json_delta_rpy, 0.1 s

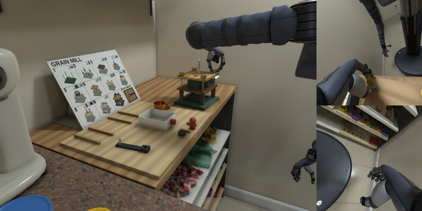R 96 -290 488, -37 0 -93, 93 0 -37, 60, tips 15 9 125, 21 84 126, 4 85 125, -12 85 122, -28 87 109. L 528 -11 1070, 0 1 -100, 60 80 1, 19, tips 16 -30 124, 24 -62 125, 6 -65 125, -10 -42 56, -22 -42 51. Camera -155 956 1308, 71 -61 -35, -65 -76 -1

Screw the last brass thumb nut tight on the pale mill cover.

{"left": {"rotation": {"roll": -0.1, "pitch": 0.0, "yaw": -1.1}, "grip": 0.04}}
